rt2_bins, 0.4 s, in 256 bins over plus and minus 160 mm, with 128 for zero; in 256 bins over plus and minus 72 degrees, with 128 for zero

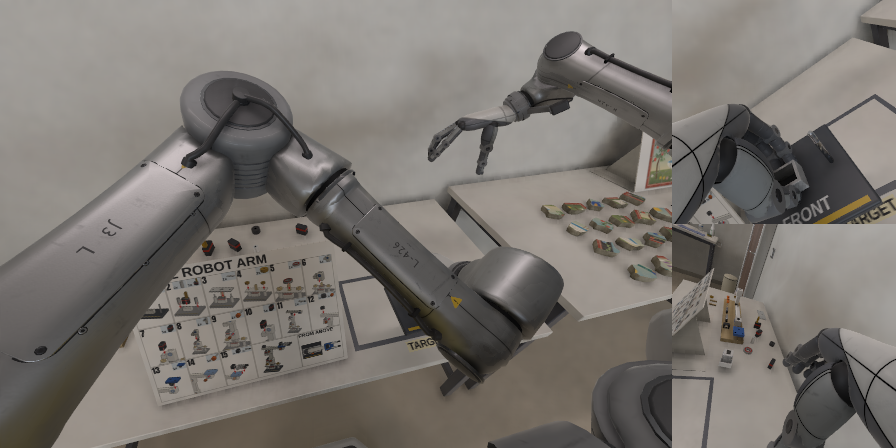R 619 -429 352, -9 25 -96, 49 85 18, 104, tips 9 -10 133, 25 112 135, 6 113 135, -11 113 131. L 368 -257 201, 3 -1 -100, -100 -7 -3, 22, tips 15 -32 134, 27 -69 135, 8 -70 136, -11 -46 60. Base. Camera 138 -22 637, 74 -15 -66, -20 -98 0

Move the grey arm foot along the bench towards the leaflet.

0 128 128 128 128 128 128 0 128 128 128 128 128 128 128 128 128 128 128 128 170 129 95 128 128 128 238 128 128 128 128 128 128 128 128 128 128 128 128 128 128 128
